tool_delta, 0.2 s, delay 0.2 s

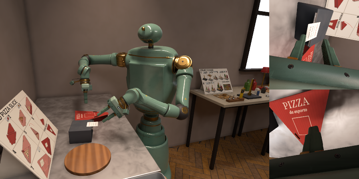R -317 394 1047, 8 96 -25, -31 26 91, 0. L -163 391 811, -81 57 -15, -56 -82 -10, 36. Base. Camera 506, 1 27 96, 100 -3 0

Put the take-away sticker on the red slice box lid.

L499490529500500500500 B500500500
